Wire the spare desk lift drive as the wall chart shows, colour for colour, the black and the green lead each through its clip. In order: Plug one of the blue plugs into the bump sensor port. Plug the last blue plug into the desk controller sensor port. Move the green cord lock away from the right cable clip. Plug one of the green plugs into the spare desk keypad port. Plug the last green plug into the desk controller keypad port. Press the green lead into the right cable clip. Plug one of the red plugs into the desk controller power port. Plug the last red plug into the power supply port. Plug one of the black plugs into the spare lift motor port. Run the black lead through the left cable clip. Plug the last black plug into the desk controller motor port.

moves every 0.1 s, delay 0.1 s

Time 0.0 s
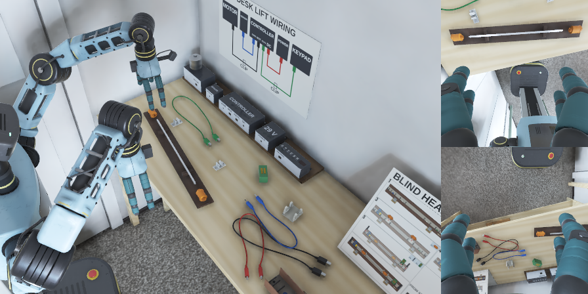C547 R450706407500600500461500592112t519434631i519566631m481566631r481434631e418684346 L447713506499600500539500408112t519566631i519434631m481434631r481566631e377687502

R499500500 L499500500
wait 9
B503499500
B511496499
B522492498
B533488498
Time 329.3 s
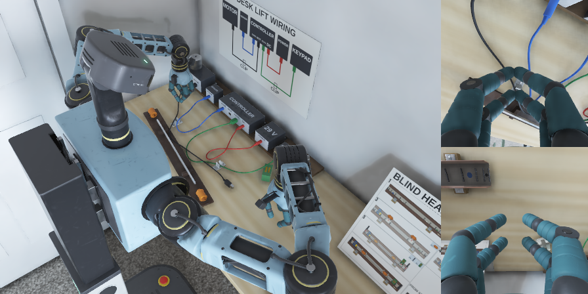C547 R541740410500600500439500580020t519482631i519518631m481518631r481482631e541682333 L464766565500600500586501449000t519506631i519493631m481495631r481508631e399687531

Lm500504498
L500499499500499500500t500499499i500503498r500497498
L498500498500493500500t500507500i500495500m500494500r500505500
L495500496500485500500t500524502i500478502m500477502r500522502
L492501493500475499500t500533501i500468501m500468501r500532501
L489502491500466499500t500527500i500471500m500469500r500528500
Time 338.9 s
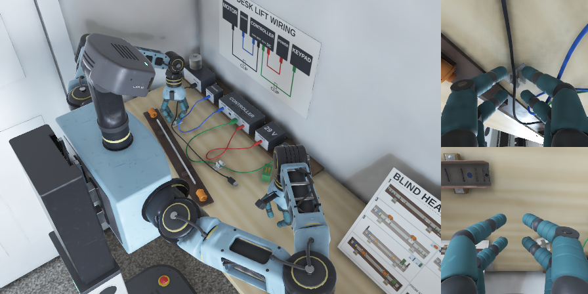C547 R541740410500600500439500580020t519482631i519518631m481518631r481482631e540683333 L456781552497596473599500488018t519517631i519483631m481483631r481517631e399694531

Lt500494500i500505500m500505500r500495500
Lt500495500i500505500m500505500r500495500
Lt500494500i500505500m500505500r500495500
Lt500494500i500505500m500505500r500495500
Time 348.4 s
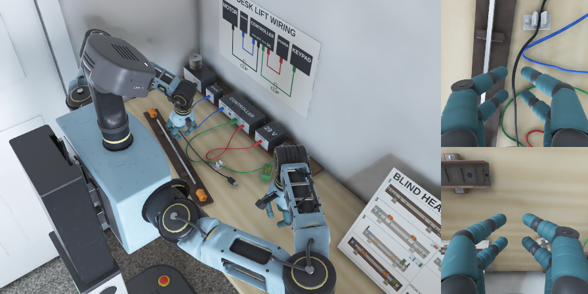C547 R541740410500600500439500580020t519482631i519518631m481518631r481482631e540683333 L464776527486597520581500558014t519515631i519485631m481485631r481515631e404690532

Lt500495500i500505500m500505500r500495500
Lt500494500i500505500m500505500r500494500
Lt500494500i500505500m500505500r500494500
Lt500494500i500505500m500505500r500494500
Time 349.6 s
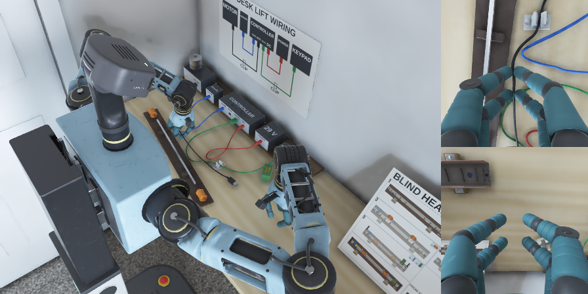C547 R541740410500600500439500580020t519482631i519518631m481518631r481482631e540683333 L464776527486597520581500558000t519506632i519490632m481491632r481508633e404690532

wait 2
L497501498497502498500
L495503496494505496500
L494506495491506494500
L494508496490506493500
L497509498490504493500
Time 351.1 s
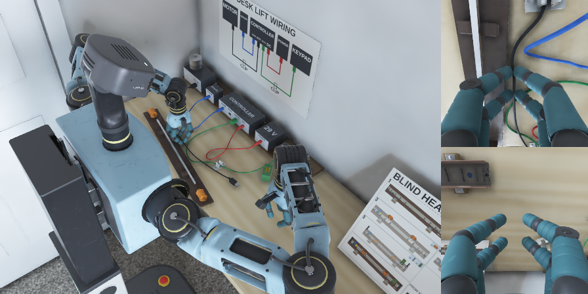C547 R541740410500600500439500580020t519482631i519518631m481518631r481482631e540683333 L463783526500600500585500552000t519506632i519491632m481491632r481508633e396693530

hold
L501500500500501500500
L502501501500502500500
L503502501500503500500
L503503501500503500500
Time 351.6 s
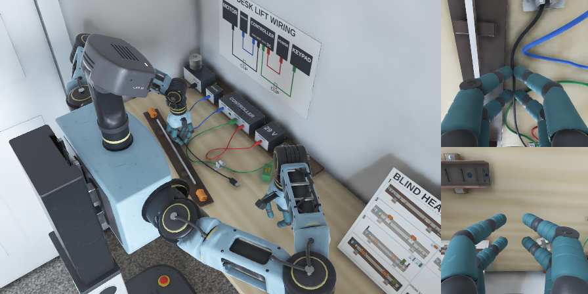C547 R541740410500600500439500580020t519482631i519518631m481518631r481482631e540683333 L464783526500600500586500551000t519506632i519491632m481491632r481508633e396693531

L502502501
hold
hold
hold
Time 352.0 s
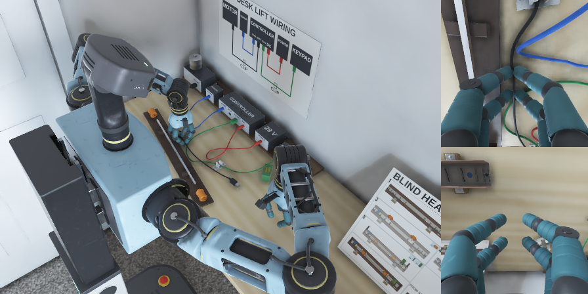C547 R541740410500600500439500580020t519482631i519518631m481518631r481482631e540683333 L465784527500600500587500549000t519506632i519491632m481491632r481508633e397693531

hold
Lt500493496i500511495m500511494r500488494
Lt500503498i500501498m500501497r500500497
Lt500510499i500494499m500494499r500507498
Lt500510499i500493499m500493499r500509499
Lt500509500i500492500m500492500r500509500
Lt500503500i500496500m500496500r500504500
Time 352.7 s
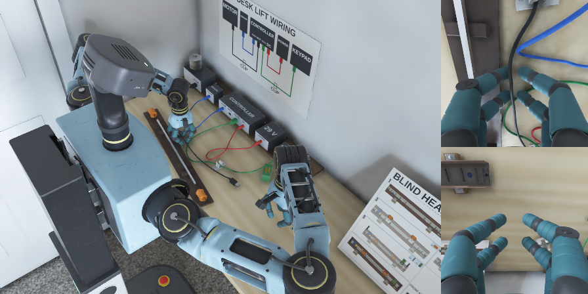C547 R541740410500600500439500580020t519482631i519518631m481518631r481482631e540683333 L465784527500600500587500549010t519513631i519487631m481487631r481512631e397693531

Lm500499500
L499498499
L499492499
L499484499i500498501
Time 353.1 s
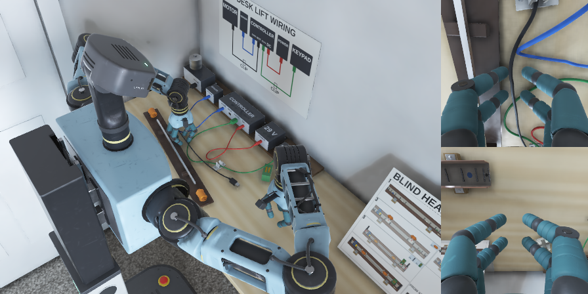C547 R541740410500600500439500580020t519482631i519518631m481518631r481482631e540683333 L465784527500600500587500549016t519517631i519484631m481484631r481516631e397693531

L500478499i500500501
L500474500
L498469503500499500500i500501500
L495463508500498500500
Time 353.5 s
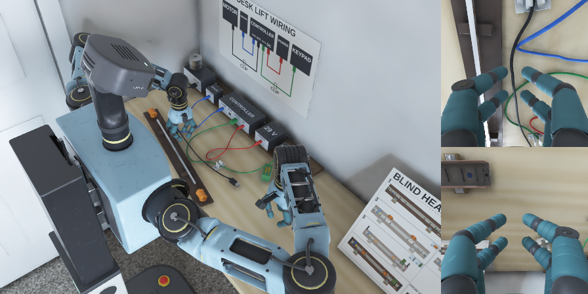C547 R541740410500600500439500580020t519482631i519518631m481518631r481482631e540683333 L465777527500600500587500549017t519516631i519484631m481484631r481516631e395692530

L491456518500495500500
L487452526500493500500
L486454529500492500500
L488461527500493500500
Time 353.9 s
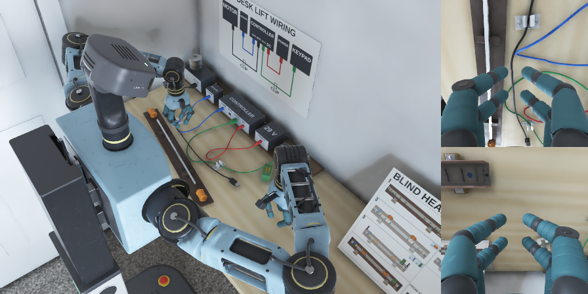C547 R541740410500600500439500580020t519482631i519518631m481518631r481482631e540683333 L463764533501600500584499553016t519516631i519484631m481484631r481516631e389691529

L491474518
hold
hold
hold
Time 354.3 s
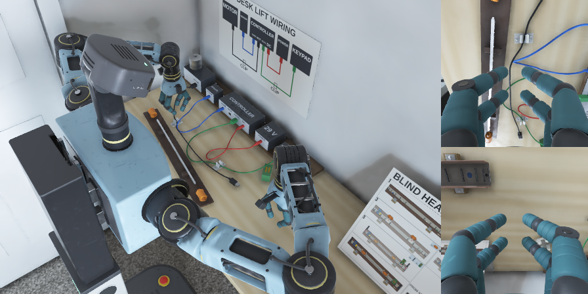C547 R541740410500600500439500580020t519482631i519518631m481518631r481482631e540683333 L460756538501600500582499557016t519516631i519484631m481484631r481516631e385690527

hold
hold
L507500490500499500500t500504500i500496500m500496500r500504500
L516500480500498500500e517491505
L528501466500497500500t500503500e530490510
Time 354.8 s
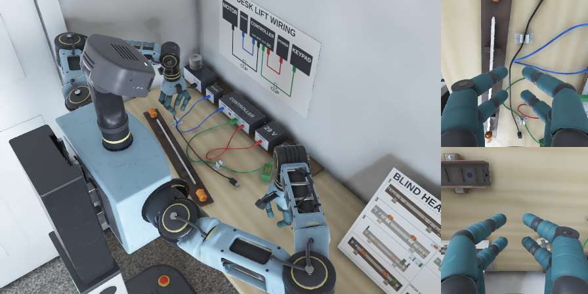C547 R541740410500600500439500580020t519482631i519518631m481518631r481482631e540683333 L461756537500600500581500558020t519518631i519483631m481482631r481518631e385690527

L536501456500496500500e539487511
L541502448500495500500
L543502445500495500500
L544501444500495500500
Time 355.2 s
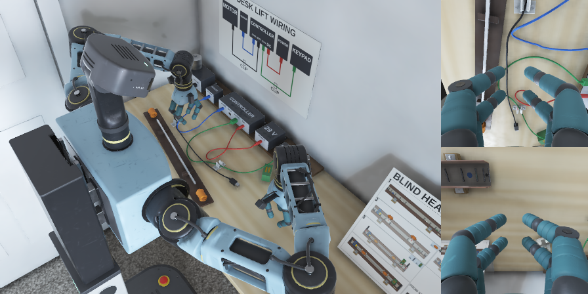C547 R541740410500600500439500580020t519482631i519518631m481518631r481482631e541683333 L470757526500600500579500561024t519520631i519480631m481480631r481520631e395686530

L545502443499495499500
L545502443499495499500
L545502443499495499500
L545503443499495499500e566496489
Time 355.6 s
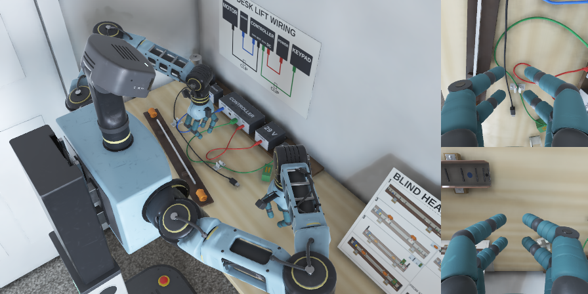C547 R541740410500600500439500580020t519482631i519518631m481518631r481482631e540683333 L486757507499600501575500566024t519520631i519480631m481480631r481520631e414684532

L544505443499496499500
L542515446499496499500
L539525451
L532531460
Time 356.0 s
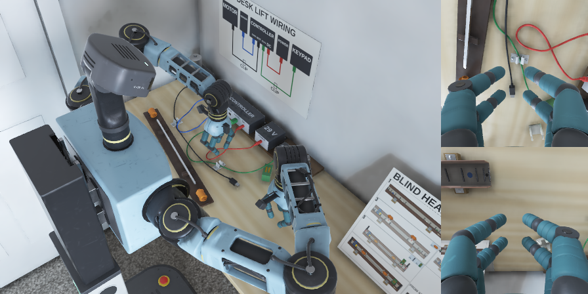C547 R541740410500600500439500580020t519482631i519518631m481518631r481482631e541683333 L498759493499600500573501569024t519520631i519480631m481480631r481520631e434683528

L524530469
L514522481
hold
hold
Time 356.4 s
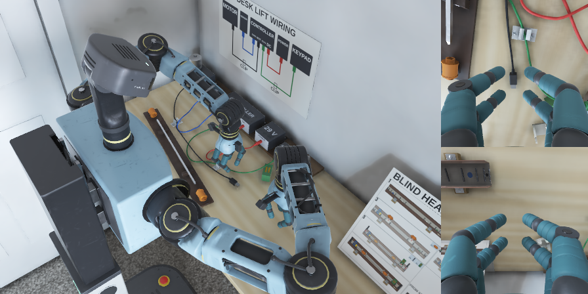C547 R541740410500600500439500580020t519482631i519518631m481518631r481482631e540683333 L507769481499600500572501570024t519520631i519480631m481480631r481520631e448688522

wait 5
L499500501
hold
hold
hold
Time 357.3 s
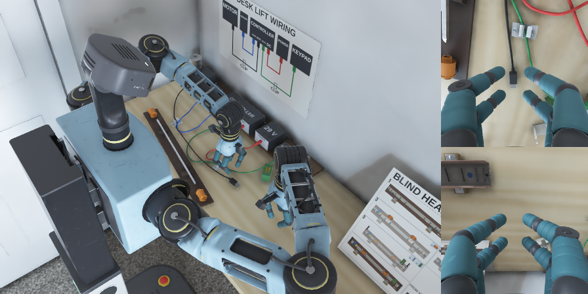C547 R541740410500600500439500580020t519482631i519518631m481518631r481482631e540683333 L508769481500600500572500570024t519520631i519480631m481480631r481520631e448689522

L498507500501499501500
L498515499502499501500
L498526498503498502500
L499532497503498503500
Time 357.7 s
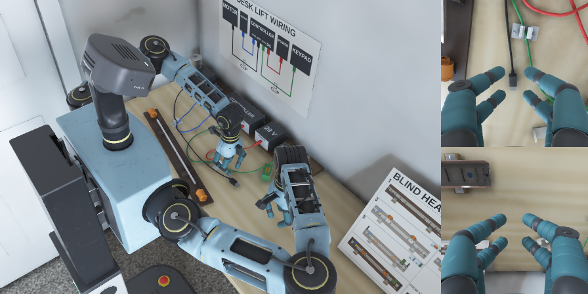C547 R541740410500600500439500580020t519482631i519518631m481518631r481482631e540683333 L508772481499600501571500570024t519520631i519480631m481480631r481520631e449690521

L499531498
L499527498502499501500
L498521499
L498517499
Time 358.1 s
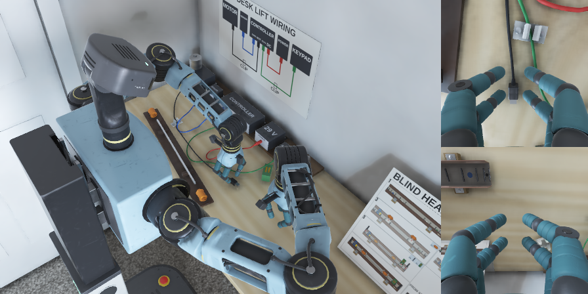C547 R541740410500600500439500580020t519482631i519518631m481518631r481482631e540683333 L508781480496600503570501571024t519520631i519480631m481480631r481520631e452694519

L499511500
hold
hold
hold
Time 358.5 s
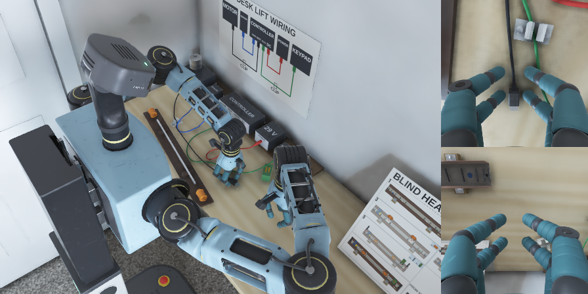C547 R541740410500600500439500580020t519482631i519518631m481518631r481482631e540683333 L508784480497600504570500571024t519520631i519480631m481480631r481520631e453696518

Lt500495500i500506500m500504501r500496501
hold
Lt500495500r500496500
Lt500495500i500506500m500505500r500494500
Lt500495500i500506500m500506500r500494500
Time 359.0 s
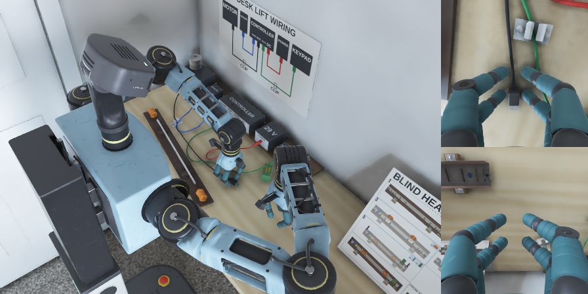C547 R541740410500600500439500580020t519482631i519518631m481518631r481482631e541683333 L508784480497600503570500571014t519515631i519485631m481480632r481519632e453696518

Lt500495500i500506500r500494500
Lt500495500i500506500m500506500r500494500
Lt500495500i500506500m500507500r500494500
Lt500495500i500506500r500496500
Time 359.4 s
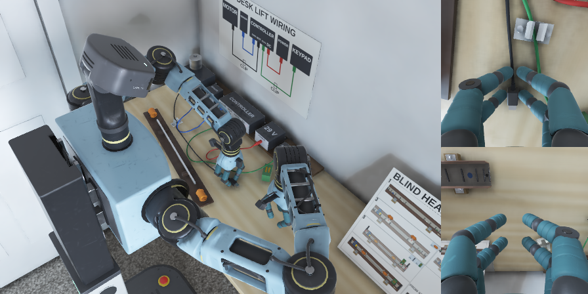C547 R541740410500600500439500580020t519482631i519518631m481518631r481482631e541683333 L508784480497600503570500571002t519510631i519491631m481482632r481513632e453696518

L499504501t500495500i500506499m500502499r500499499
Lt500494500i500507499
Lt500495499i500505499m500504499r500497499
Lt500492496i500513494m500514496r500487496
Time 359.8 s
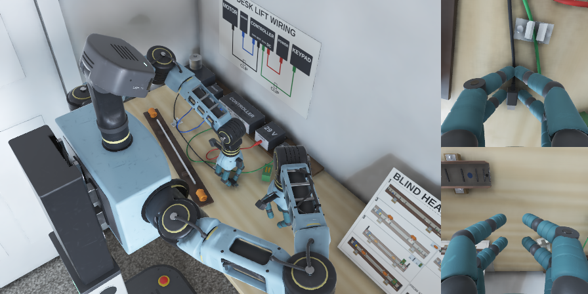C547 R541740410500600500439500580020t519482631i519518631m481518631r481482631e541683333 L508784480497600503570500571000t519506632i519494632m481482632r481512632e453696518

Lt500483490i500526484m500527488r500474487
Lt500476484i500537473m500538478r500464477
Lt500475483i500538470m500540476r500464474
Lr500464475
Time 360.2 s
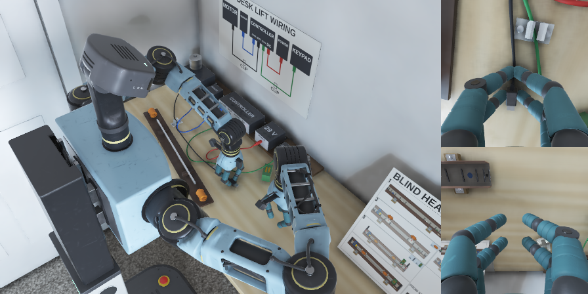C547 R541740410500600500439500580020t519482631i519518631m481518631r481482631e541683333 L508784480497600503570500571000t519504631i519494633m481483631r481509631e453696518

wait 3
L499499501
L499495501e502494499
L499490501
L499485501
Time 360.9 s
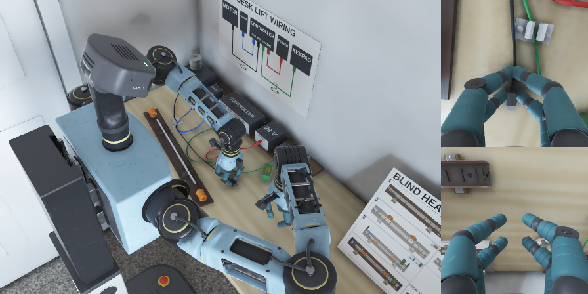C547 R541740410500600500439500580020t519482631i519518631m481518631r481482631e541683333 L508784480497600503570500571000t519503631i519494633m481484631r481509631e453696518

L498474501500499500500
L497464503500496500500t500477485
L494462511499485500500
L491467520499474499500
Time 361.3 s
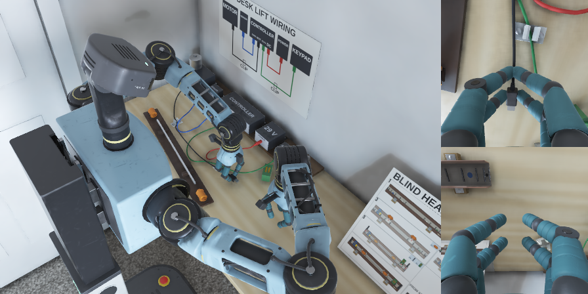C547 R541740410500600500439500580020t519482631i519518631m481518631r481482631e540683333 L508778481497600504569500572000t519503631i519494633m481484631r481509631e452692519

L488478527499464499500
L487486530499459498500
L487491532499457498500
L487493531499458498500
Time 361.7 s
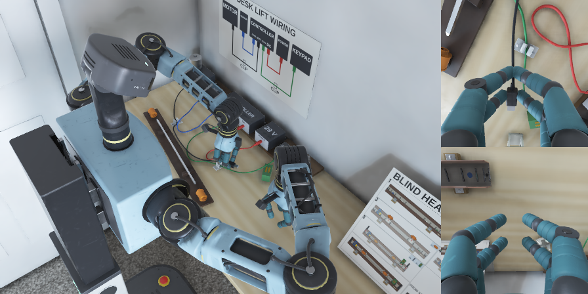C547 R541740410500600500439500580020t519482631i519518631m481518631r481482631e540683333 L505769487497600502543500590000t519503631i519494633m481484631r481509631e445688524

L489494527499463498500e477495510
L491495522500470498500
L494497514500480499500
hold
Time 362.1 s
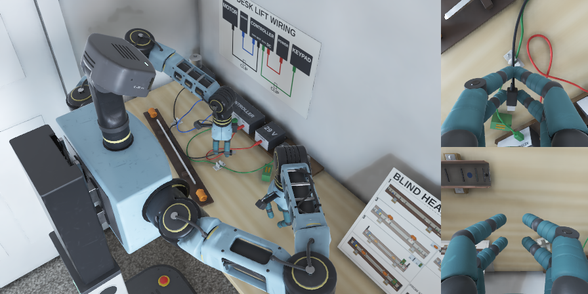C547 R541740410500600500439500580020t519482631i519518631m481518631r481482631e540683333 L502767496500600500503500600000t519503631i519494633m481484631r481509631e437687527

hold
hold
hold
hold
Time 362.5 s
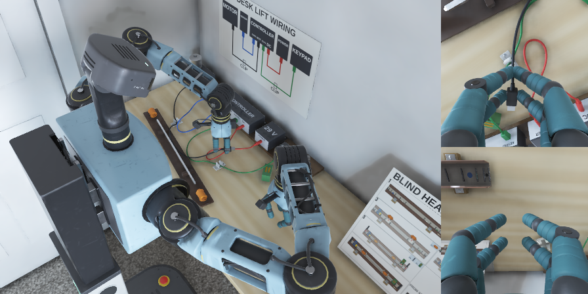C547 R541740410500600500439500580020t519482631i519518631m481518631r481482631e540683333 L501767498500600500493500600000t519503631i519494633m481484631r481509631e435686528

hold
L495497511500495500500
L491495523500490500500
L486491540499482500500
L481489553499477501500
L479487561499473501500
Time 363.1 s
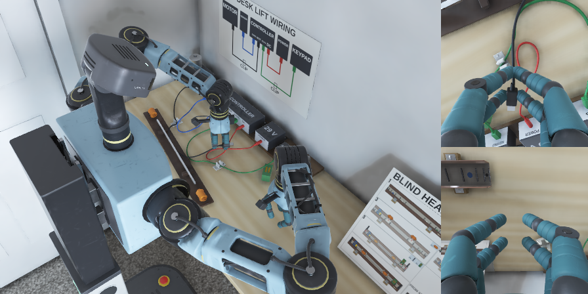C547 R541740410500600500439500580020t519482631i519518631m481518631r481482631e540683333 L499766503500600500485500599000t519503631i519494633m481484631r481509631e431686529

L478487565499471501500
L478487566499471501500
L480490565499472501500
L487502560499476501500
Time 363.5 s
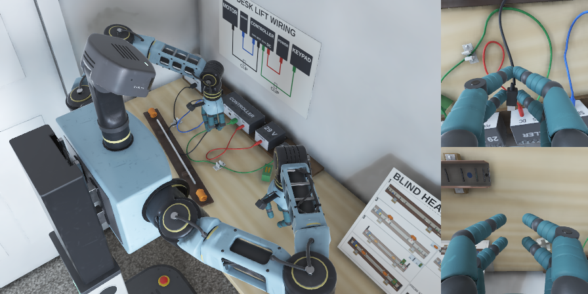C547 R541740410500600500439500580020t519482631i519518631m481518631r481482631e540683333 L493762523499600498456502590000t519503631i519494633m481484631r481509631e420686532

L497516552500481500500e505506500
L507531539500488500500
L515539528
L515540518
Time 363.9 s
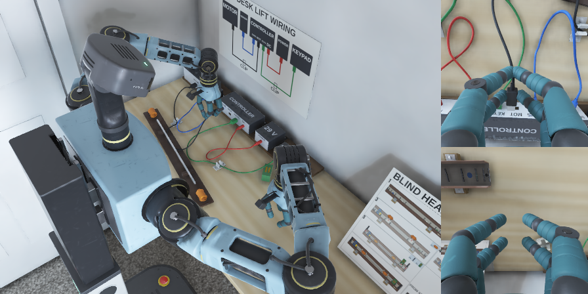C547 R541740410500600500439500580020t519482631i519518631m481518631r481482631e540683333 L490764539499600496438503578000t519503631i519494633m481484631r481509631e418688532

L513534511
L508523506
hold
hold
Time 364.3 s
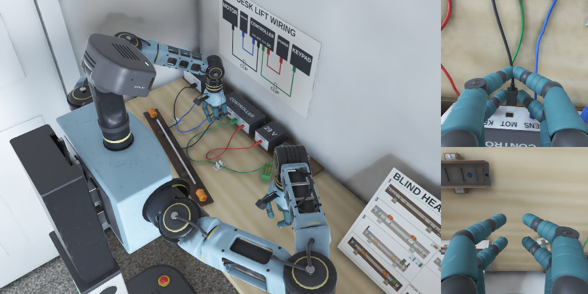C547 R541740410500600500439500580020t519482631i519518631m481518631r481482631e540683333 L495776545499600496435503576000t519503631i519494633m481484631r481509631e426693531

L500501499501500500500
hold
hold
hold
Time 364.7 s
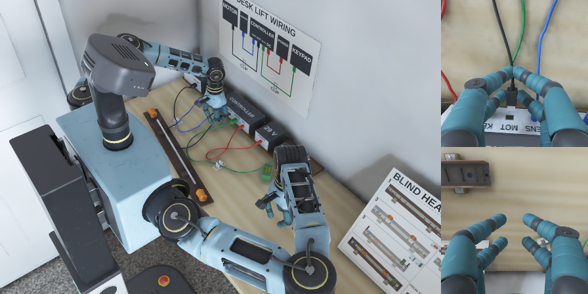C547 R541740410500600500439500580020t519482631i519518631m481518631r481482631e540683333 L495777545499600497435502576000t519503631i519494633m481484631r481509631e427693531

hold
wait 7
L504500503
L508500506
L510501507500500501500
